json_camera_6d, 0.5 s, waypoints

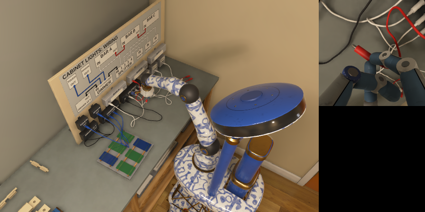R -82 -59 1684, -4 37 93, 22 -90 37, 12, tips 0 28 101, 7 1 145, -7 1 145. Base. Camera 1360, 0 -65 -76
{"arm": {"position": [-0.082, -0.059, 1.684], "rotation": [-0.975, -0.219, 0.044, 0.220, -0.902, 0.371], "gripper": 0.012, "thumb": [0.000, 0.028, 0.101], "index": [0.007, 0.001, 0.145], "middle": [-0.007, 0.001, 0.145]}, "base": [0.000, 0.000, 0.000]}

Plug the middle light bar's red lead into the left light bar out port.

{"arm": {"position": [-0.096, -0.062, 1.672], "rotation": [-0.605, -0.770, 0.204, 0.776, -0.513, 0.366], "gripper": 0.011, "thumb": [0.000, 0.028, 0.101], "index": [-0.006, -0.001, 0.138], "middle": [0.006, 0.000, 0.138]}, "base": [0.000, 0.000, 0.000]}
